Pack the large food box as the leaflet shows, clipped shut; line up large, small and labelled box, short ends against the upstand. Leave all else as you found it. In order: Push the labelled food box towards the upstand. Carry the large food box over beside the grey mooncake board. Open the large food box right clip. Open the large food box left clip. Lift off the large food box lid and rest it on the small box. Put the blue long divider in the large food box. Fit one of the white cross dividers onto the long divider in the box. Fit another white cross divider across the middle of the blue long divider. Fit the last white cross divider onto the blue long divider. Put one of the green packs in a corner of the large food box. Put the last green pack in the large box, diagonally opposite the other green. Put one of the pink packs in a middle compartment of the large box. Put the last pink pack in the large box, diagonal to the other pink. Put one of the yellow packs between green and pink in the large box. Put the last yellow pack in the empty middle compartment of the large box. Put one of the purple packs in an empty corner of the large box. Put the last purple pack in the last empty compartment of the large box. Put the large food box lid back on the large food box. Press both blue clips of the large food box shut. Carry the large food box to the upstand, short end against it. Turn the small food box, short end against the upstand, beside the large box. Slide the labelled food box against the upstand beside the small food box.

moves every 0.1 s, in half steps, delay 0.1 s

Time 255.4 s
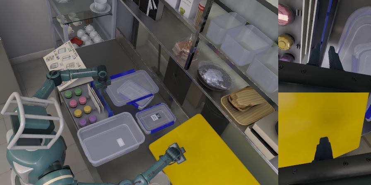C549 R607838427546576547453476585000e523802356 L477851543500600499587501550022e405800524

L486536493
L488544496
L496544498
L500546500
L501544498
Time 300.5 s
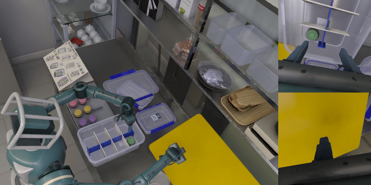C549 R607838427546576547453476585000e523802356 L519834469501600500451500587080e452789494

L414518566
L412518567
L412518567
L414518566e410510553
L414520566e407506545
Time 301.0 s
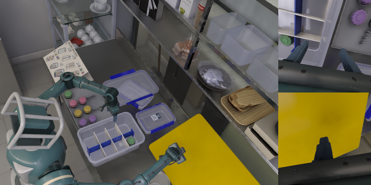C549 R607838427546576547453476585000e523802356 L495838487500600500450500587080e429793515

L414520568e404506539
L414518568
L414516566502498501500
L414516566
L414516566
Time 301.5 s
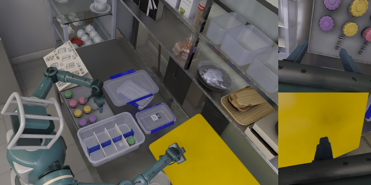C549 R607838427546576547453476585000e523802356 L472843505500600500450500587080e402795524

L414516566
L414518568
L414516568
L414516568
L414516566
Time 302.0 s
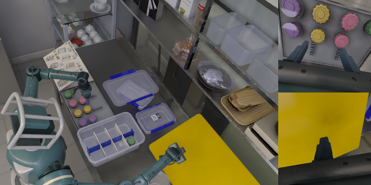C549 R607838427546576547453476585000e523802356 L448847524500600500450500587080e376796524

L414516566
L416516567
L416516567
L414516566
L419514562
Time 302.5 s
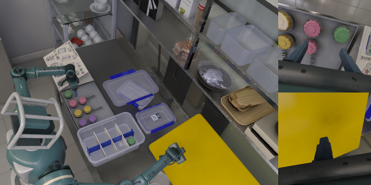C549 R607838427546576547453476585000e523802356 L425852542500600499450501587080e356794518

L449510539502500501500
hold
L500500500
hold
hold
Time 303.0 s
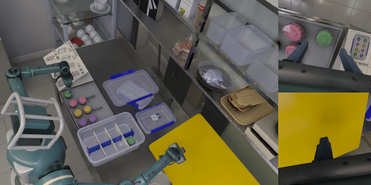C549 R608838427546576547453476585000e523802356 L416854548500600500450500587080e349792515

hold
L499530497
L497558496500498500500
L497566496
L500556500
L500532500
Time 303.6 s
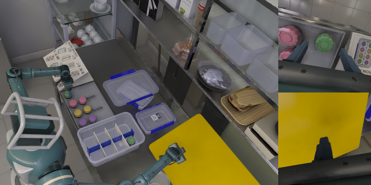C549 R607838427546576547453476585000e523802356 L415863548500600500449500586080e350793515

hold
L500500500
L500500500500500500470
hold
hold
